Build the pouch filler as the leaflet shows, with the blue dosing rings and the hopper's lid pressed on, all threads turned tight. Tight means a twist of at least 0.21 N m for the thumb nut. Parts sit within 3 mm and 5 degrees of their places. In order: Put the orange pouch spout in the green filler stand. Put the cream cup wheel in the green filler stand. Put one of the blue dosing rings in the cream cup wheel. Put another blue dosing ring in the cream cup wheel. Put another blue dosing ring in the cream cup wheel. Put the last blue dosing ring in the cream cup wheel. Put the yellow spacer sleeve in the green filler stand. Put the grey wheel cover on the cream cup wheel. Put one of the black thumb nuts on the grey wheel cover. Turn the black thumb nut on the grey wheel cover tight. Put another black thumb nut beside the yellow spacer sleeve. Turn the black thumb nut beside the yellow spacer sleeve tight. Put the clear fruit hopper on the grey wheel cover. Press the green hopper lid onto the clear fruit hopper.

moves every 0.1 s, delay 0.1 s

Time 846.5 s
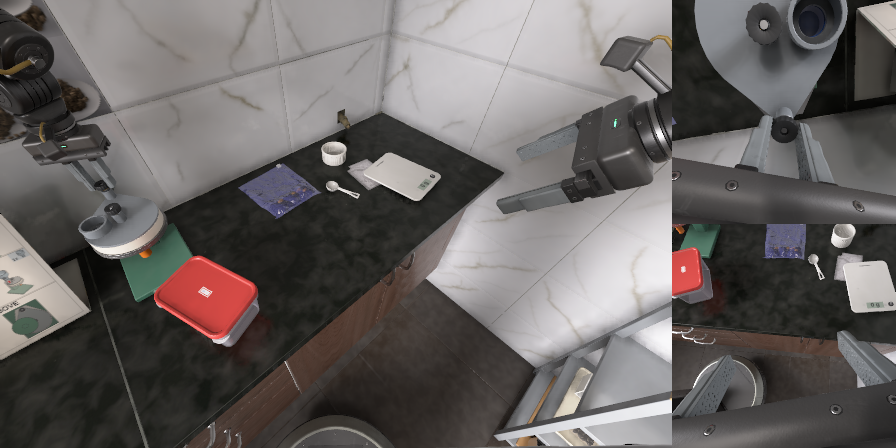C548 R563563328450577540554491584110e649534278 L372601367498600501402499480026e380521306

L501500500500561500500e499499500
L501500500500561500500e498503500
L500500500500560500500
L500500500500561500500e500501501
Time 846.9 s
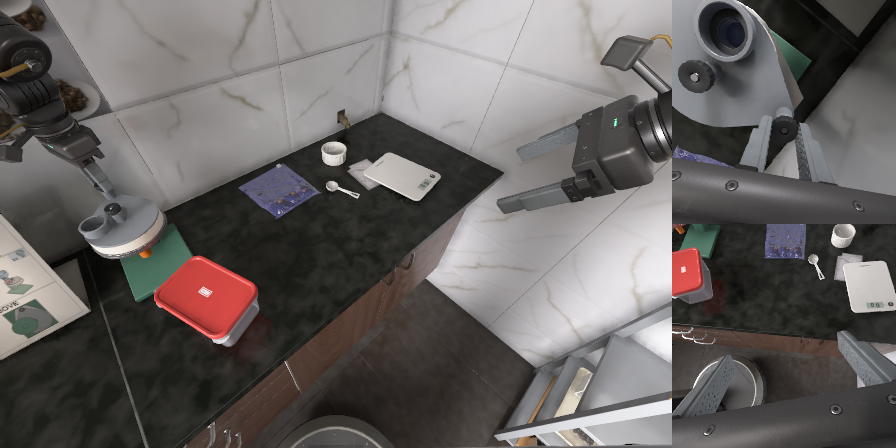C548 R563563328450577540554491584110e649534278 L372601367500600502418499557026e379520305

L500500500500561500500e501501502
L500500500500561500500
L500500500500557500510e502502503
L500500500500538500500
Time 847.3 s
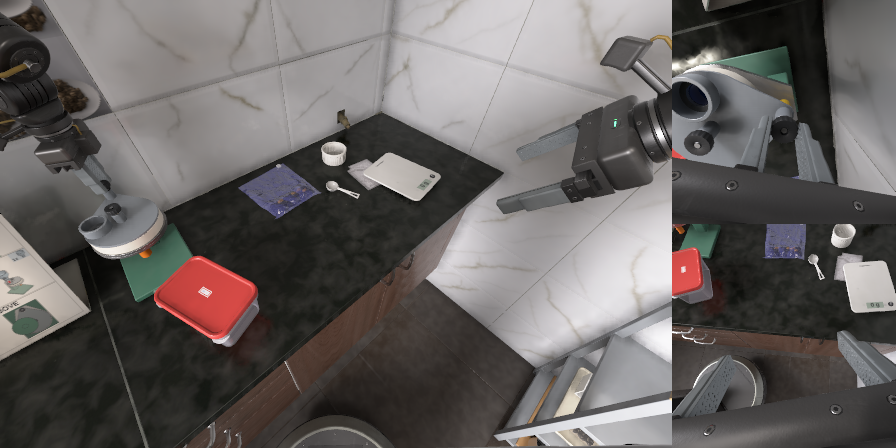C548 R563563328450577540554491584110e649534278 L372601367501600502483499598026e379520305

L500500501500513500500
L500500500499480500500
L500500500500457500500
L500500500500443500500
